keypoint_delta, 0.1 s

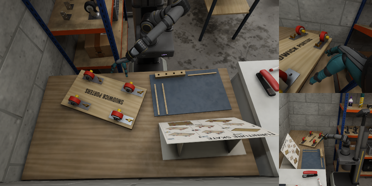R -170 834 549, -20 79 -57, -94 0 33, 81, tips 17 -12 103, 20 89 104, 5 89 105. Base. Camera 890, -5 90 44, 100 5 0

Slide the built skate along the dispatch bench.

R456513513497505508508509512t497501500i500500500m500500500 B500500500
